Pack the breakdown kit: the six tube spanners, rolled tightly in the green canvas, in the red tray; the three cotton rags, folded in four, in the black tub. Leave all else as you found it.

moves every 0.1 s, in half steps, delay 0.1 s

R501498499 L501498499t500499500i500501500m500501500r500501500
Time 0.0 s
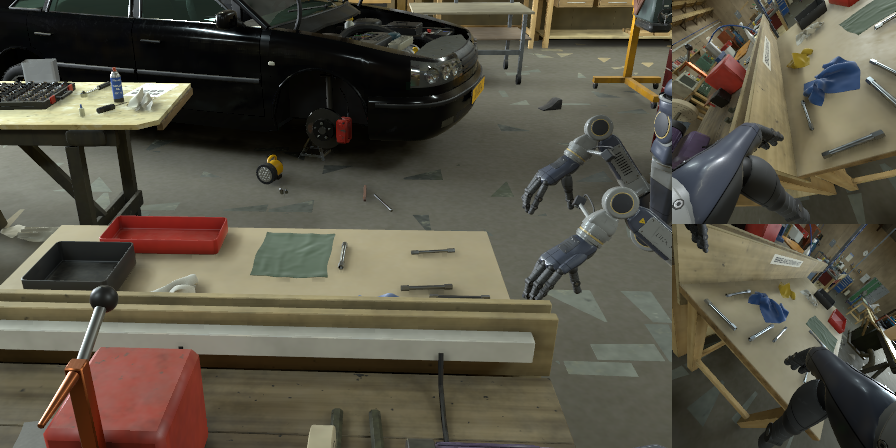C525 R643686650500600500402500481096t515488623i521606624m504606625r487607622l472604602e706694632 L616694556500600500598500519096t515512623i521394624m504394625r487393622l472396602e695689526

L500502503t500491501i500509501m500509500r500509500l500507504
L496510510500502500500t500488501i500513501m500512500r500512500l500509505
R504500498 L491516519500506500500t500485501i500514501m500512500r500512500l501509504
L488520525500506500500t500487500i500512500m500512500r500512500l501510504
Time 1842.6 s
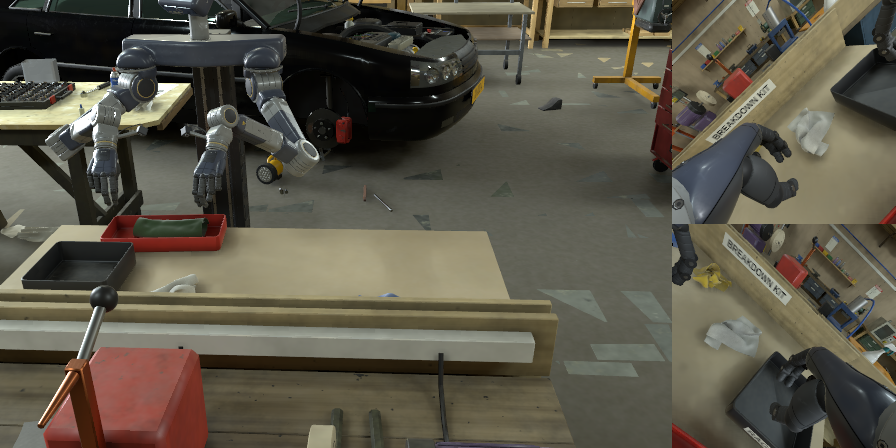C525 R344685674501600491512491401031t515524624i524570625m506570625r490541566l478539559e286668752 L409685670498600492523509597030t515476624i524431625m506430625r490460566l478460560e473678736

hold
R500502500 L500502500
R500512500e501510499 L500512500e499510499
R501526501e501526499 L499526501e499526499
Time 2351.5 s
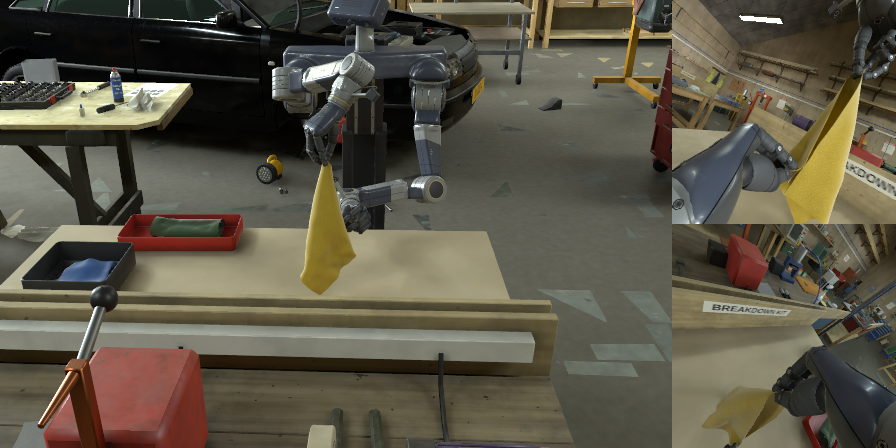C525 R492647640500600500418500443000t514541625i523549625m504551626r490543556l478542551e466616715 L503702657452520414426544551000t512458624i526454624m504450625r491460560l479461554e576713750

Lm501513493l500499498
L501498501503500500500r499499498l500499498
R499498504500496500500 L506494503508502500500
R499500504500492500500e489494503 L510490501513502501500l500499499
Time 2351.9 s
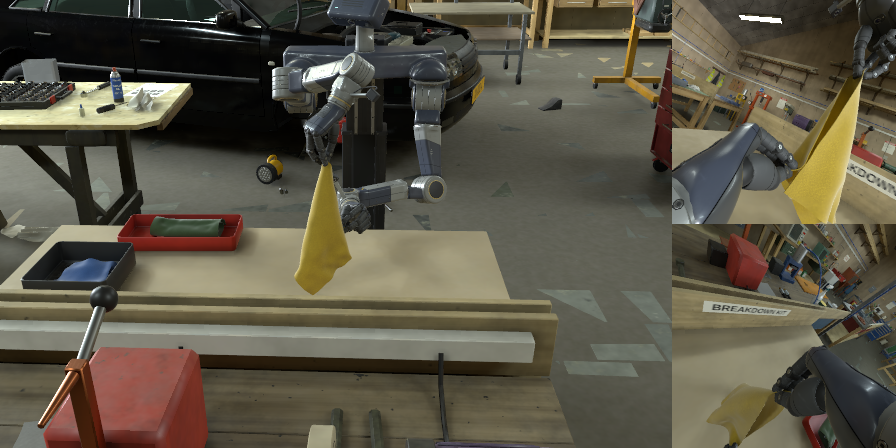C525 R492647640500600500418500443000t514541625i523549625m504551626r490543556l478542551e466616715 L504702657452521415426543552000t514457624i526453624m506449626r490460557l479459552e576713751

R499500504499490499500 L513488501517504502500r500499499
R497500506500490497500 L514486499521506501500
R499500504501490499500 L515486498521506501500r500498499
R499500504500490500500 L515484498521504501500
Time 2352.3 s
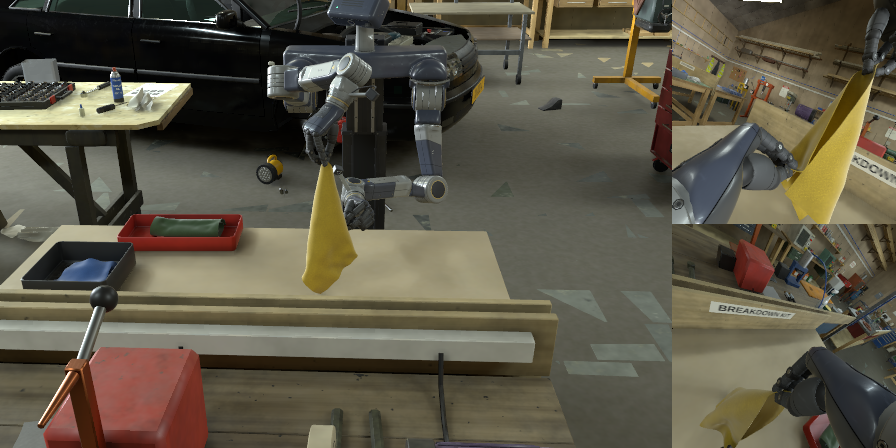C525 R491647640501600500423501437000t514541625i523549625m504551626r490543556l478542551e462615716 L506700657449532420428534560000t514456624i526453624m506449626r490459556l478458551e578713753

R499502504500488500500 L515484498521504501500
R496502504500488500500 L517482496520504502500
R496502504500490500500 L517482496521504503500
R496504504500488500500 L517482496521508501500
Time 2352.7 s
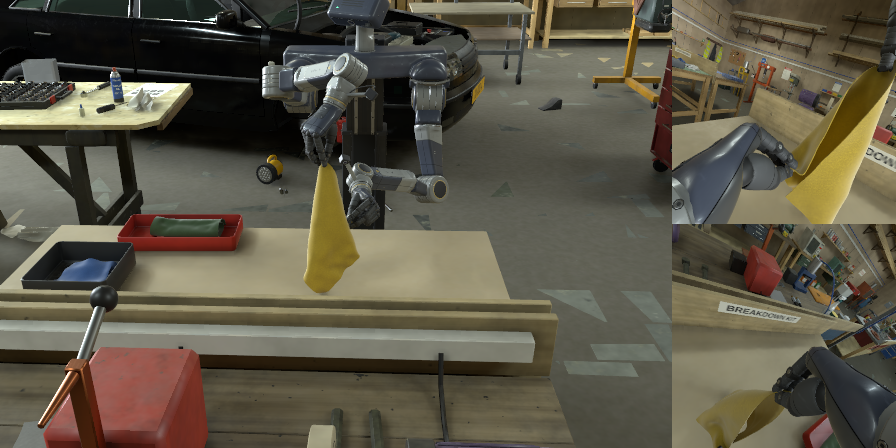C525 R491648640500600500428501430000t514541625i523549625m504551626r490543556l478542551e458615716 L510697656446544428429523567000t514456624i526453625m506449626r490458556l478458551e578713751

R496504504500486500500 L518482495517512496500
R496504504500484500500 L518480492514514494500
R496506504499482499500 L519480491512516492500t504474488
R496508504499480499500 L519480491511516491500
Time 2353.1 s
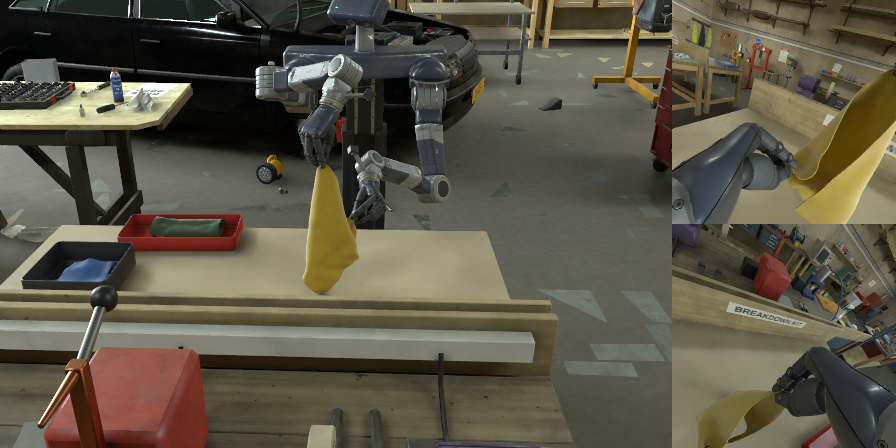C525 R490649641500600500437501423000t514541625i523549625m504551626r490543556l478542551e452616717 L513693655442554439436516575000t514456624i526453625m506449626r490458556l478458551e580711747

R496508504500482500500 L521480492511516491500
R496506504500482500500 L522478491514516491500
R493508505500482500500 L522478488514516491500
R493510505500480500500e478502507 L521476489511518491500
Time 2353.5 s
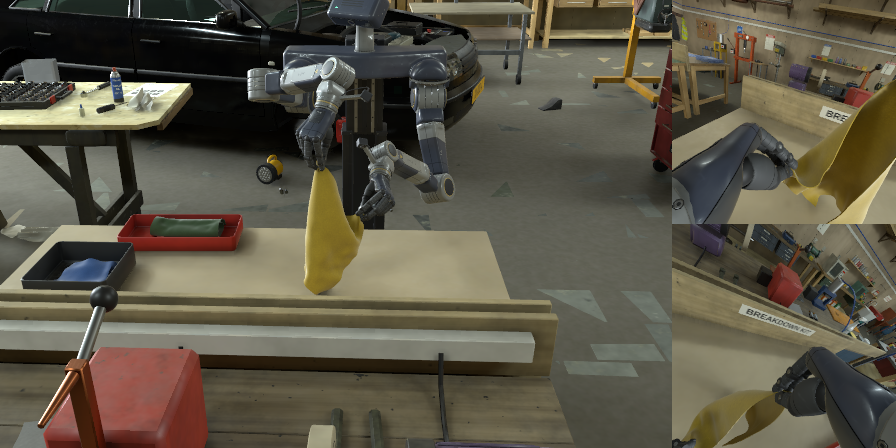C525 R489651641501600500448500414000t513541625i523548625m504551626r490543556l478542551e447618718 L518690653439563452447513584000t514456624i526453625m506449626r490458556l478458551e583707741

R495510506500480500500 L521478489511518491500
R495508506500482500500 L521478489511516491500
R495508506500484500500 L521478489511516491500
R496508504499484499500 L519478491509516490500e523466464
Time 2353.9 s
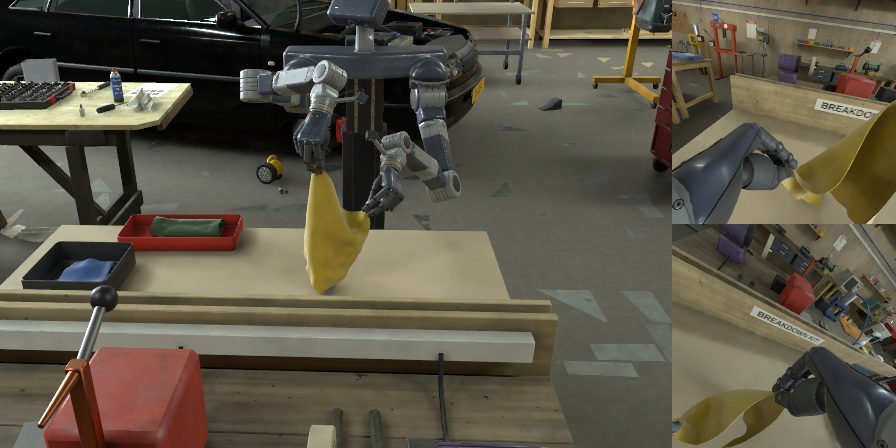C525 R487653642500600500461501408000t513541625i523548625m504551626r490543556l478542551e441619720 L522685651438571466459509591000t514456624i526453625m506449626r490458556l478458551e587702733

R496508504499484499500 L517478491507516487500
R496508504500484500500 L515480492505516486500
R495508506500484500500 L515480492505516486500
R496508504500484500500 L515480489505516486500
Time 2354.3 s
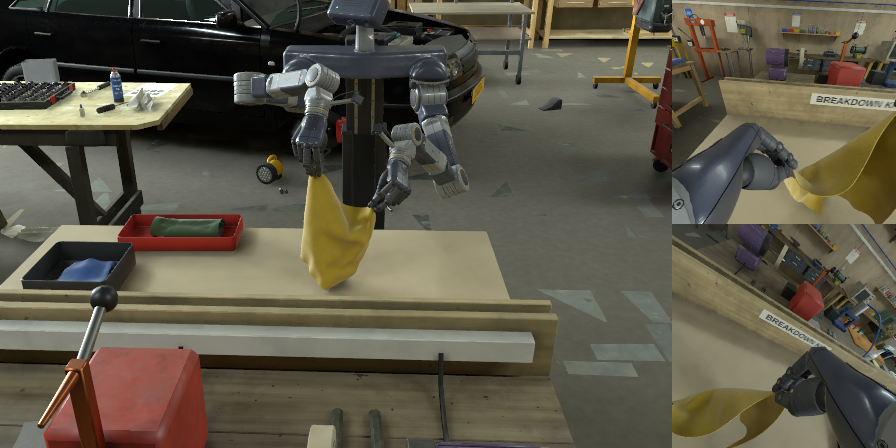C525 R486656642500600500472500404000t513541625i523548625m504551626r490543556l478542551e437621722 L526681649442578477472507596000t514456624i526453625m506449626r490458556l478458551e591695727

R496508504500484500500 L514480491505516486500
R497508506500486500500 L515480492505516486500
R495508506500486500500 L515482492506516484500
R497506506500484500500 L514482491505516486500
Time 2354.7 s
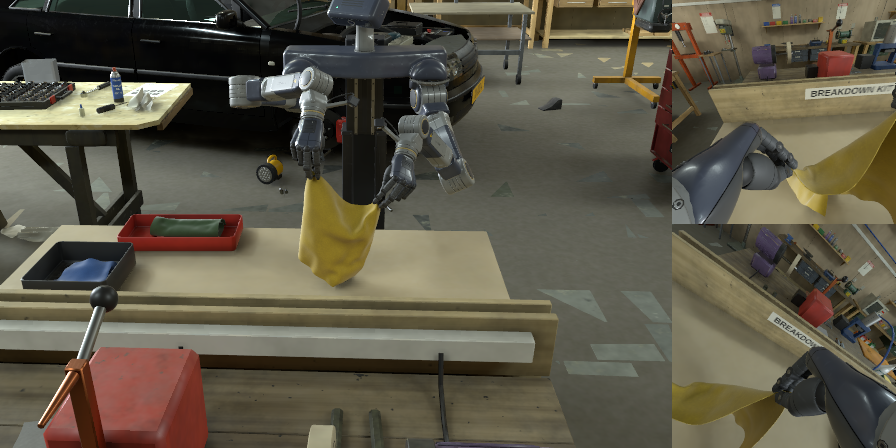C525 R485658643500600500483500401000t513541625i523548625m504551626r490543556l478542551e433624723 L529678647449585487484505599000t514456624i526453625m506449626r490458556l478458551e593687720

R497506506500484500500 L512482492505516486500
R496508504500486500500 L511482494505516486500
R496508504500486500500 L511482494505516486500
R496508504499484499500 L511484494505514486500
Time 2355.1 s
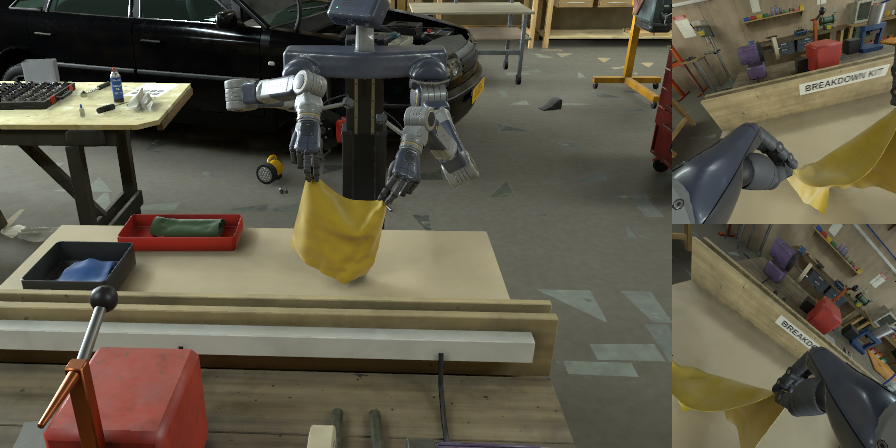C525 R485660643500600500495500400000t513541625i523548625m504551626r490543556l478542551e430626724 L532674645458591497497502600000t514456624i526453625m506449626r490458556l478458551e594680716

R497506506500486497500e489508506 L511482494502516486500
R497508506500486497500 L511482494499516486500
R496508504500486497500 L511482494497516486500
R497508503501488496500 L510484495497516486500
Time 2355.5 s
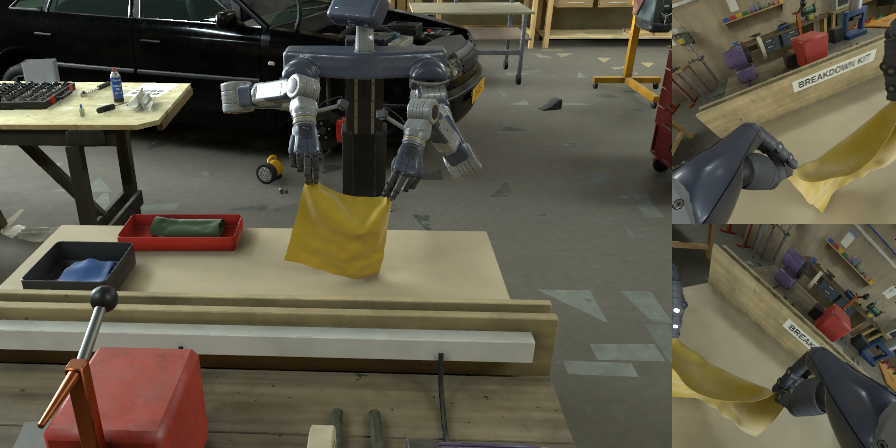C525 R484662644502600500506500400000t513541625i523548625m504551625r490543556l478542551e427629726 L535671643468595502509501600000t514456624i526453625m506449626r490458556l478458551e594673712

R497506503501488496500 L508484497498516485500
R497508506500488497500 L508486497498516485500
R497508506500488497500 L508486497497516486500
R499506504501486496500 L507486498497516486500
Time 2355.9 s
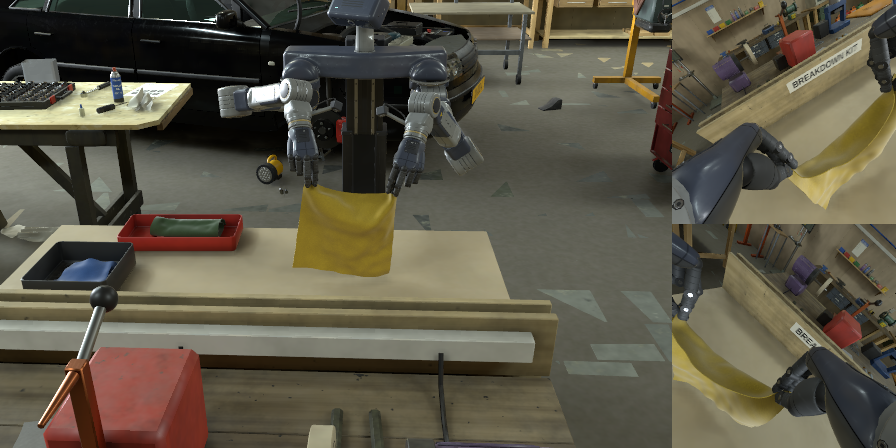C525 R483664644504600501515500401000t513541625i523548625m504551625r490543556l478542551e425632727 L537668642479598504521500598000t514455624i526453625m506449626r490458556l478458551e594668710

R500506503501488496500 L507486498497516486500
R499506501500490497500 L507490498497514489500
R499502504499492499500 L506492500498510493500
R499500504
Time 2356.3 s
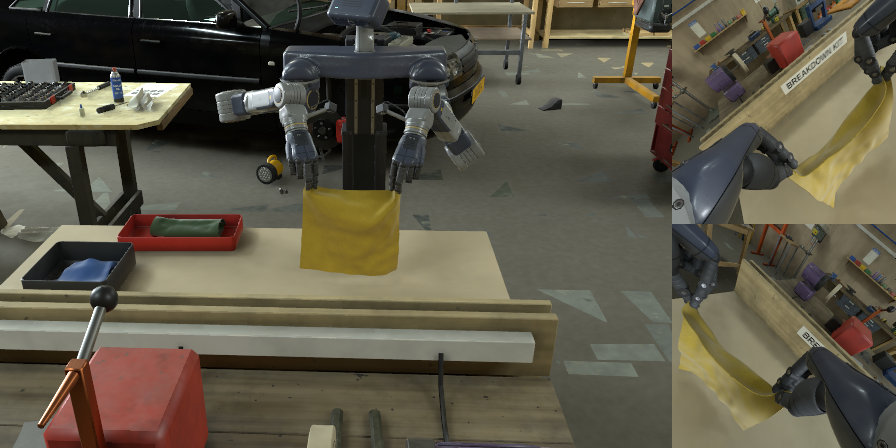C525 R483665644507600502524500403000t513541625i523548625m504551625r490543556l478542551e424635727 L539666641489599504532500595000t514455624i526453625m506449626r490458556l478458551e594664709

L501496501499502499500
hold
hold
hold
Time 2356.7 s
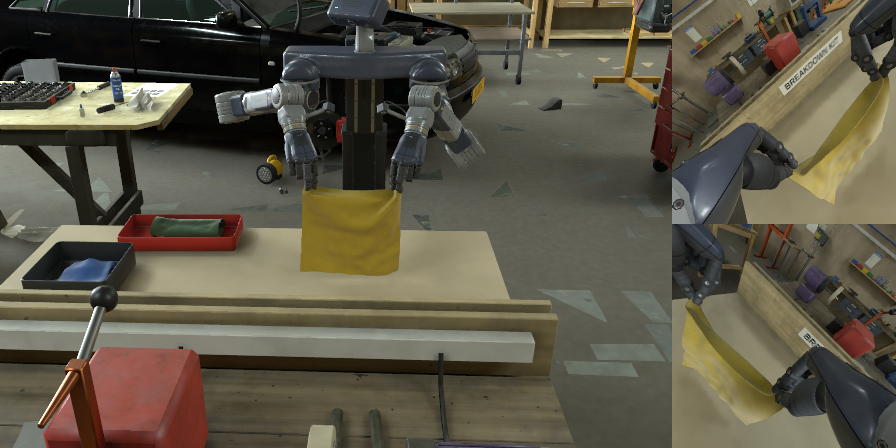C525 R483665644507600502525500403000t513541625i523548625m504551625r490543556l478542551e424635727 L539666641490599503534500594000t514455624i526453625m506449626r490458556l478458551e594663708

hold
hold
hold
hold
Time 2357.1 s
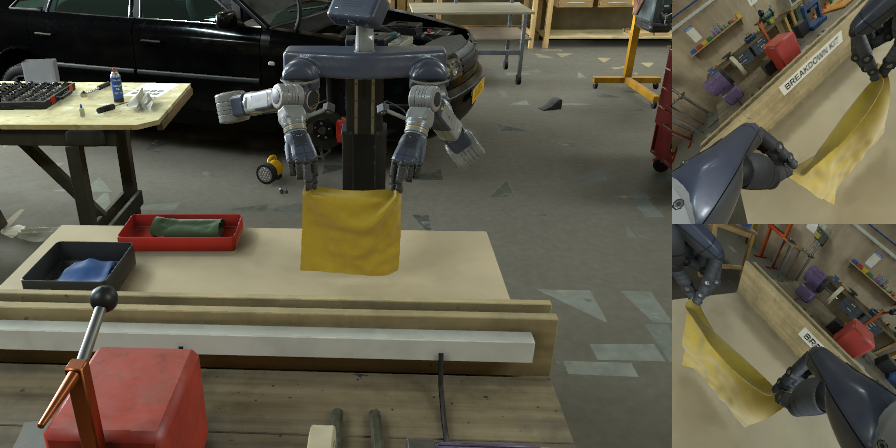C525 R483665644507600502525500403000t513541625i523548625m504551625r490543556l478542551e424635727 L539666641490599503533500594000t514455624i526453625m506449626r490458556l478458551e594663709

hold
hold
B500504500
B500513500
B500524500
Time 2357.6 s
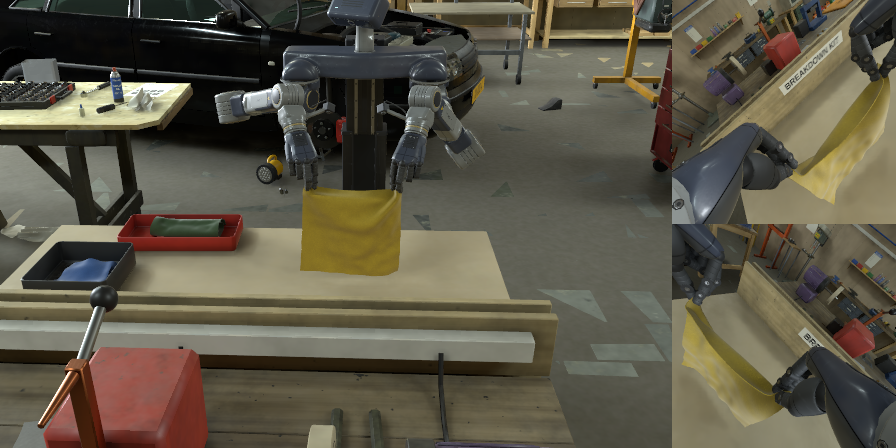C525 R483665644507600502525500403000t513541625i523548625m504551625r490543556l478542551e426635727 L539666641490599503533500594000t514455624i526453625m506449626r490458556l478458551e597664708

B500536501
B500546501
B500554501
B499559501
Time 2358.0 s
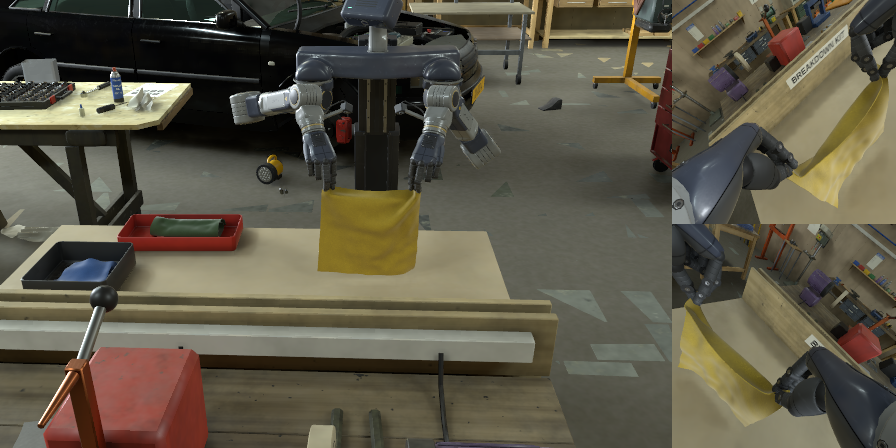C525 R501665643507600502525500403000t513541625i523548625m504551625r490543556l478542551e446635725 L557666640490599503533500594000t514455624i526453625m506449626r490458556l478458551e616664708

B499563501
B500564501
B500564501
B500561501
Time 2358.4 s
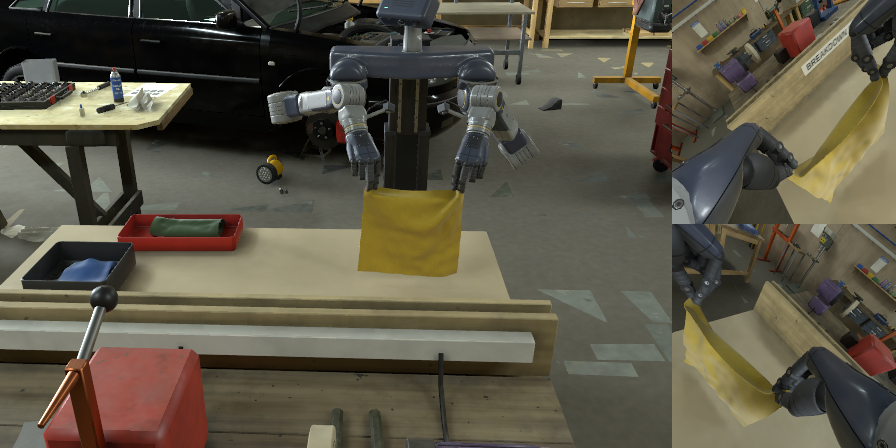C525 R529665642507600502525500403000t513541625i523548625m504551625r490543556l478542551e473635724 L585665638490599503533500594000t514455624i526453625m506449626r490458556l478458551e644663706

R501500501 B500557501
B500550501
B499541501
B499531501
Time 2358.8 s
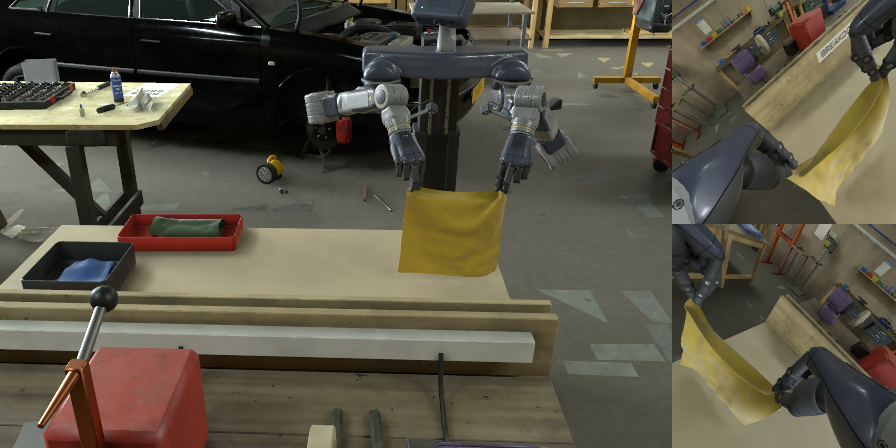C525 R555665640507600502525500403000t513541625i523548625m504551625r490543556l478542551e496635723 L611666637490599503533500595000t514455624i526453625m506449626r490458556l478458551e666663705

B500520500
B500509500
hold
hold
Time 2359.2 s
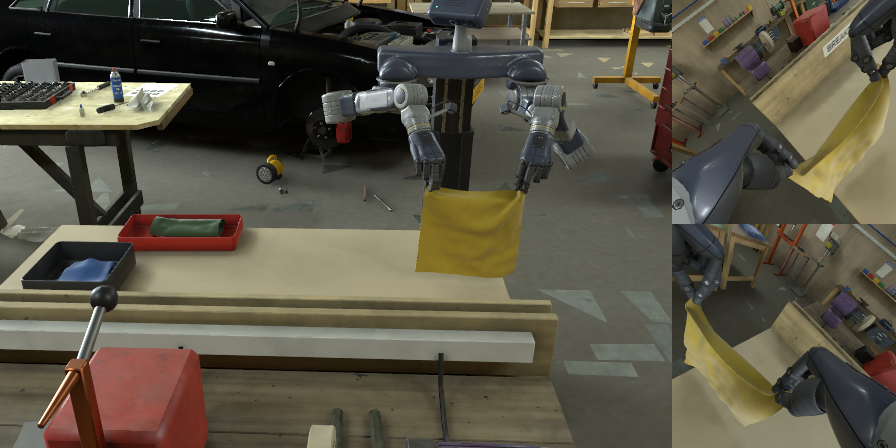C525 R562665640507600502526500403000t513541625i523548625m504551625r490543556l478542551e501635722 L618666637490599503533500595000t514455624i526453625m506449626r490458556l478458551e672663705

hold
hold
hold
hold
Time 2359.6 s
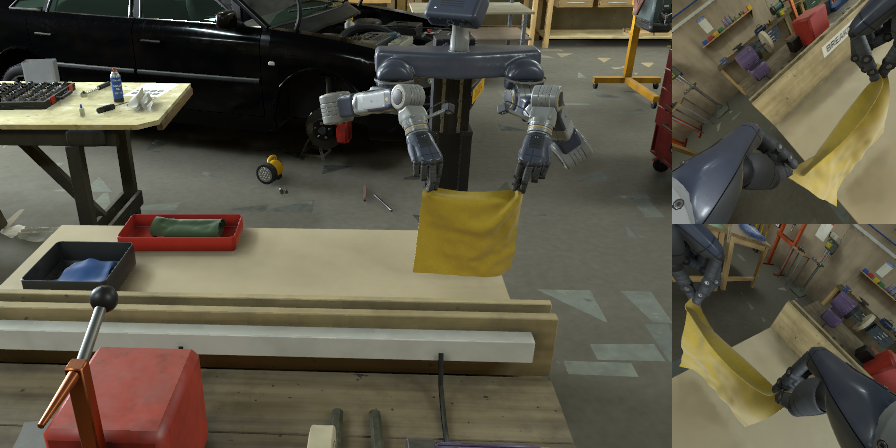C525 R561665640507600502526500403000t513541625i523548625m504551625r490543556l478542551e501635722 L617666637490599503533500595000t514455624i526453625m506449626r490458556l478458551e672663705

hold
hold
hold
hold
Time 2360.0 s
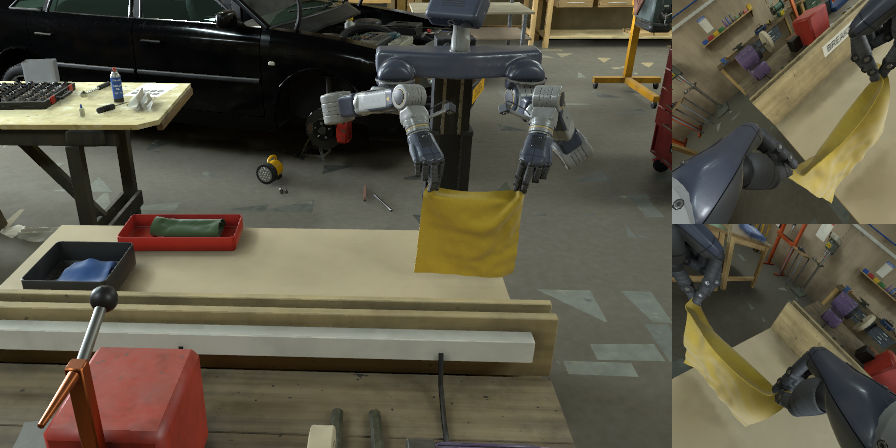C525 R561665640507600502526500403000t513541625i523548625m504551625r490543556l478542551e501635722 L617666637490599503533500595000t514455624i526453625m506449626r490458556l478458551e672664705

hold
R503496503e506506497 L501496501e497502497
Re507510495 Le495504493
R500498503e510514495 L500498503e494506492
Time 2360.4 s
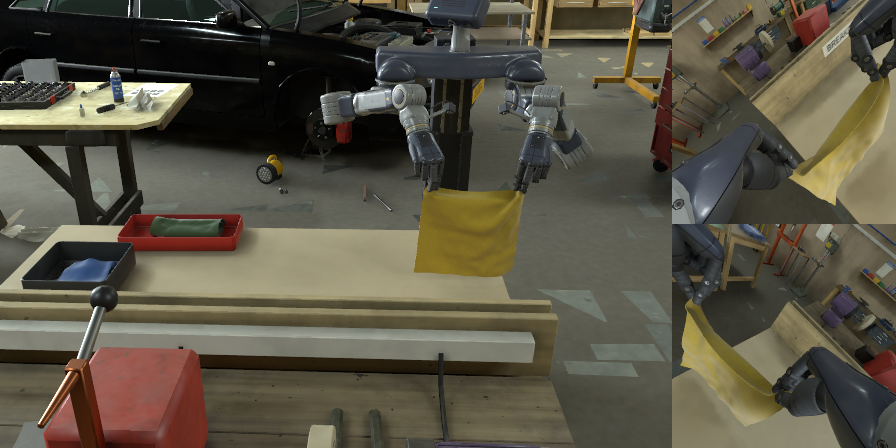C525 R562665640507600502526500403000t513541625i523548625m504551625r490543556l478542551e502636722 L617665637490599503533500595000t514455624i526453625m506449626r490458556l478458551e672664705

Re510516495 Le494508492
Re510518495 Le493508493
Re510518495 Le493508493
Re510516495 Le494508495
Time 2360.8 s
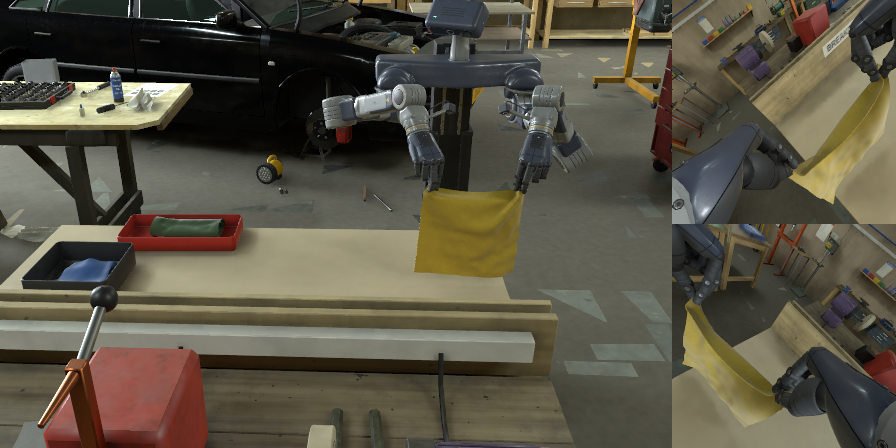C525 R561665640507600502526500403000t513541625i523548625m504551625r490543556l478542551e503640722 L617665637490599503533500595000t514455624i526453625m506449626r490458556l478458551e670666703

Re510514495 L502500504e494506495
R501500501
R500500503
hold
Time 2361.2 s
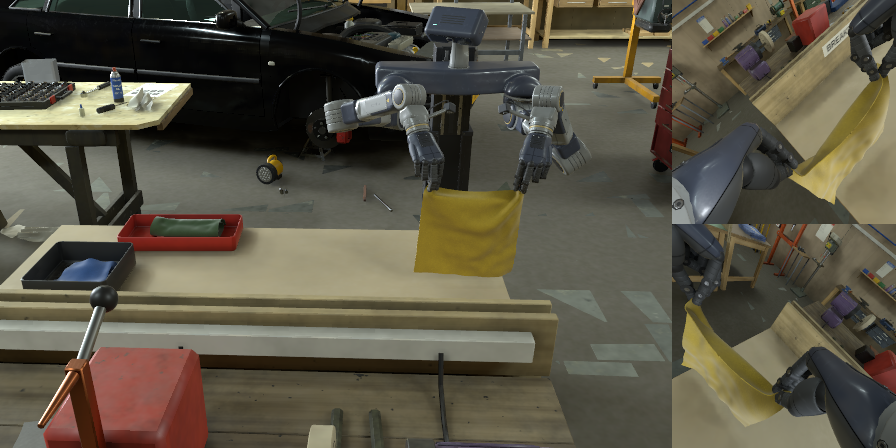C525 R561665640507600502526500403000t513541625i523548625m504551625r490543556l478542551e504641722 L617666637490599503533500595000t514455624i526453625m506449626r490458556l478458551e670667703

hold
hold
hold
hold
R497502494 L498500493499502499500
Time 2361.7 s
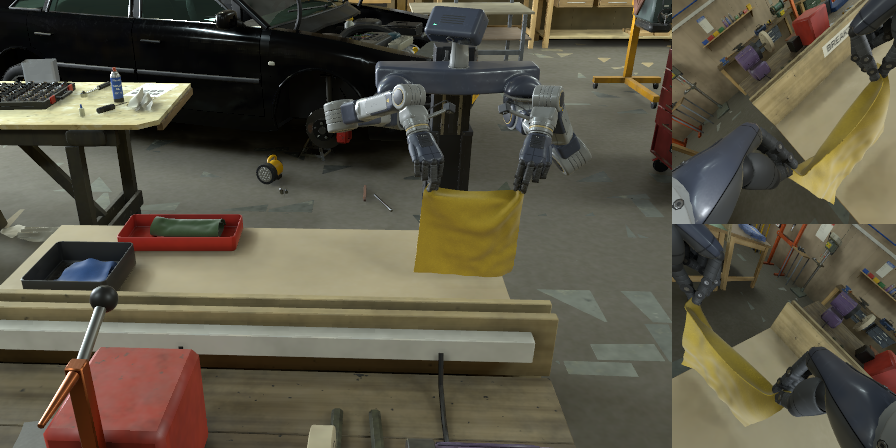C525 R561665640507600502526500403000t513541625i523548625m504551625r490543556l478542551e504641722 L617666637490599503533500595000t514455624i526453625m506449626r490458556l478458551e670667703

R492504485500498500500 L498504482500506497500
R486510476500496500500 L495508473498510496500
R485514472500496500500 L493512472498510496500
R488522483499496501500 L496520483498508496500
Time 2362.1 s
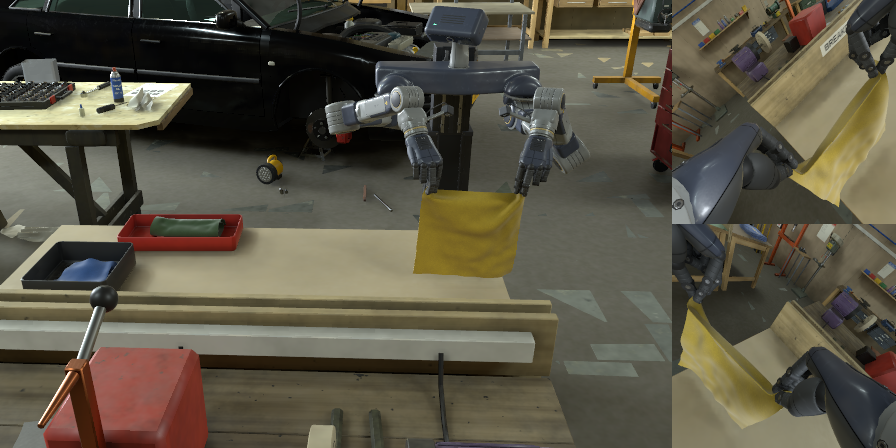C525 R559667636507600502527500404000t513541625i523548625m504551625r490543556l478542551e506643720 L616667632493600503537500593000t514455624i526453625m506449626r490458556l478458551e667665702

R494528500 L499528499499504499500
R498526520 L502528518
R501520534 L503520532
R502516540 L504514539
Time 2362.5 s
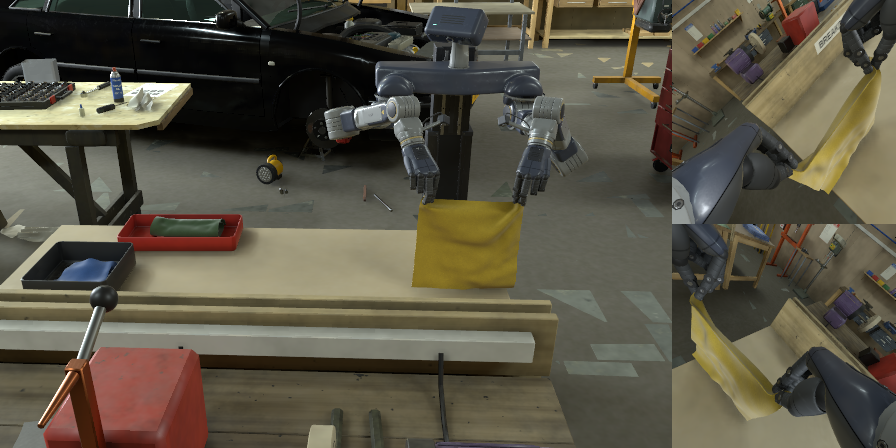C525 R558673636506600502529500404000t513541625i523548625m504551625r490543556l478542551e502647722 L616673633494600503540500592000t514455624i526453625m506449626r490458556l478458551e669670703

R502514540e478504518 L503512541
R503512538 L504514539
R503512538 L504514539
R503514538503500500500 L503514538
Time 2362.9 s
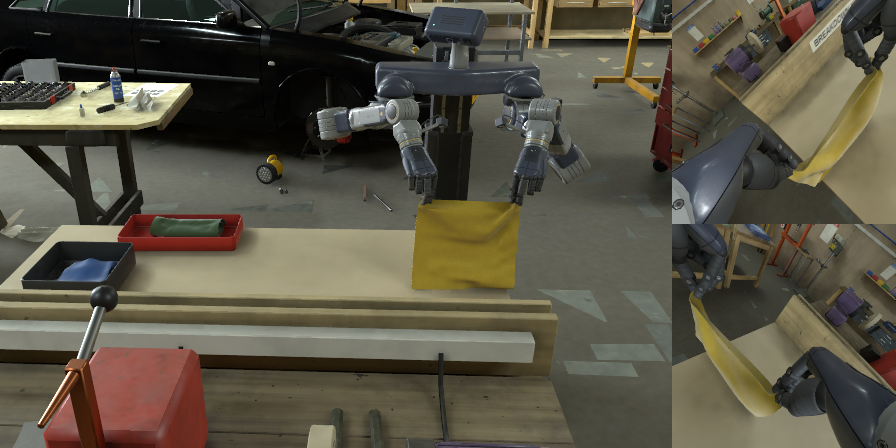C525 R558676645506600501529499404000t513541625i523548625m504551625r490543556l478542551e497648726 L617676641494600502540500592000t514455624i526453625m506449626r490458556l478458551e672677705

R504518539 L503518538504500498500
R503518538503500500500 L501518537e513516509
R501518537504500501500 L501518537
R501518537 L504518537503500500500
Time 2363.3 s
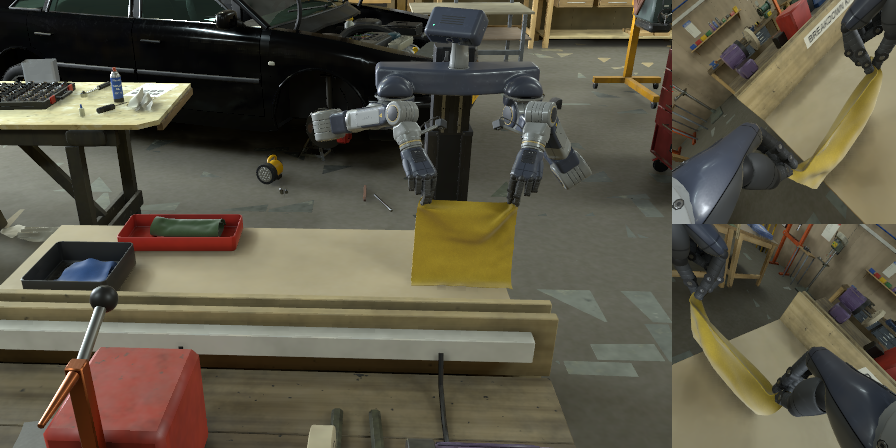C525 R559680652506600503528501404000t513541625i523548625m504551625r490543556l478542551e493651730 L617680649494600504539499592000t514455624i526453625m506449626r490458556l478458551e675682708

R503518538e486504515 L504520537504500498500
R504520537503500500500e485504516 L503518535
R503520535504500501500 L503518535501502499500
R503520535 L504520537504502498500
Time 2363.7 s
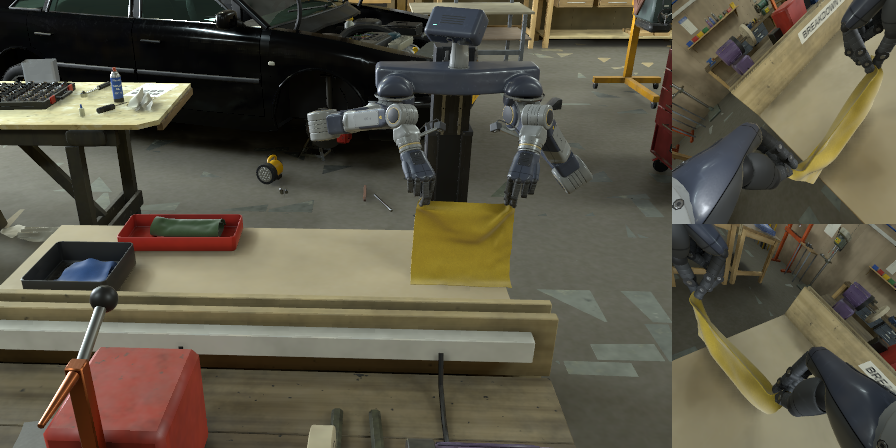C525 R559684660506600505528503404000t513541625i523548625m504551625r490543556l478542551e490652733 L617684656495600505539497592000t514455624i526452625m506449626r490458556l478458551e677687711

R503518535 L503520535
R501520537501500501500 L501520537
R501520537504500501500 L501520537501500499500
R503520535 L503520535504500498500
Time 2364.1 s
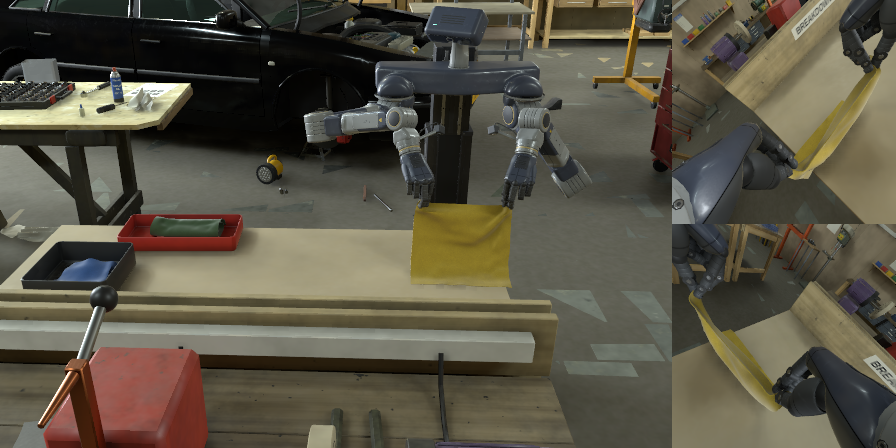C525 R560689668505600507528505404000t513541625i523548625m504551625r490543556l478542551e487654736 L618689664496600507540495592000t514455624i527452625m506449626r490458556l478458551e678692714

R503520535503498500500e489506515 L503520535
R503520535504498501500 L503520535
R504520537 L503520535501500499500
R503520535501500501500 L503520535503500497500e519510512
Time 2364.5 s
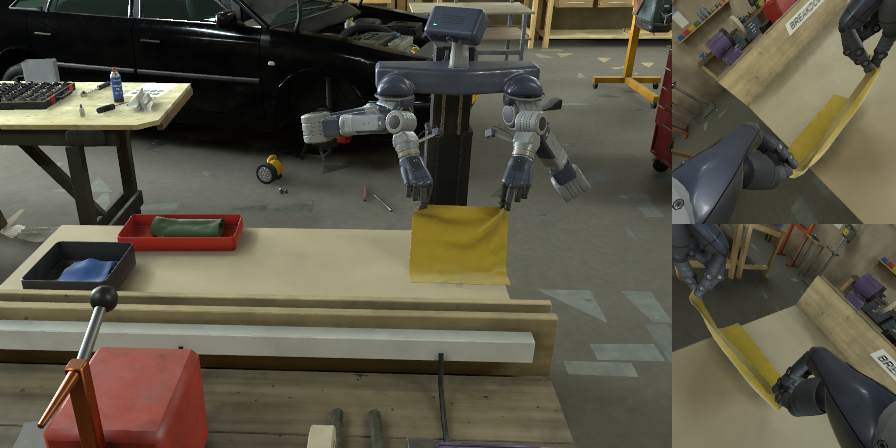C525 R560694675505599509529508405000t513541625i523548625m504551625r490543556l478542551e485656740 L618694672496600509540493592000t514455624i527452625m506449626r490458556l478458551e679697718

R503520535501500501500 L503520535e527500512
R503520535504500501500 L504520537503500500500e522506515
R503520535 L503520535503500500500e520506516
R503520535 L503520535504500498500e525500515
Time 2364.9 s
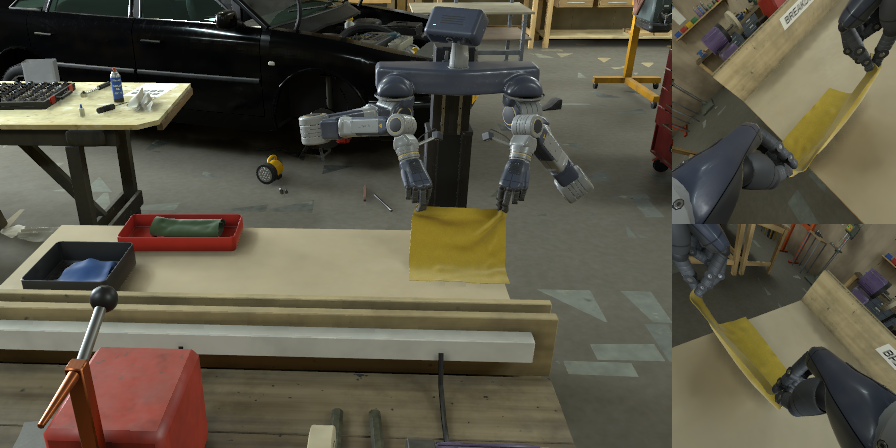C525 R561698683504599511528509405000t513541625i523548625m504551626r490543556l478542551e483658743 L619698679497599511539491591000t514455624i527452625m506449626r490458556l478458551e684698721

R501518537501500501500 L503518535e529494513
R501518537504500501500 L504520537503500500500e527494514
R504518537 L504518537504500498500e520500513
R504520537504500501500 L503518535e519498512
